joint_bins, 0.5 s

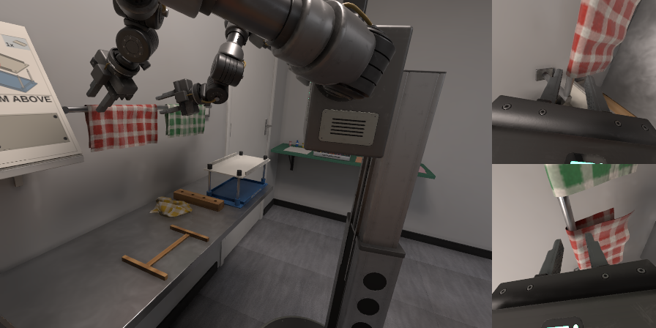R joints 123 -16 -131 111 -78 -45 139, 618 -19 432, 95 2 -31, -31 7 -95, 37. L joints 109 37 -99 107 -60 -26 54, 671 202 445, 74 -16 -66, -64 14 -75, 38. Torso joints 867. Base. Camera 151 754 487, 19 -94 -28, -97 -22 7

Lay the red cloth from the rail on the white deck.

123 130 125 120 133 123 119 87 135 102 128 70 100 190 109 88 128 128 128 128
